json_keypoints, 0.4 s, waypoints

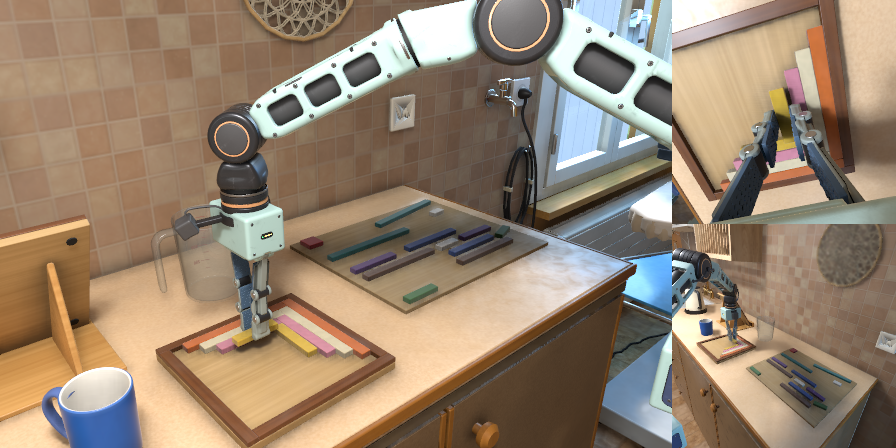R 592 308 58, 0 0 -100, 99 -16 0, 17. Base. Camera 38 783 513, 59 -71 -39, -77 -64 -1
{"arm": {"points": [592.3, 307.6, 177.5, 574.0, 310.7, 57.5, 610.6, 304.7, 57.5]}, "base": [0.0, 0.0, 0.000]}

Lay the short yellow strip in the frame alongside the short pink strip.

{"arm": {"points": [594.2, 306.7, 165.0, 578.1, 309.4, 45.0, 610.1, 304.1, 45.0]}}
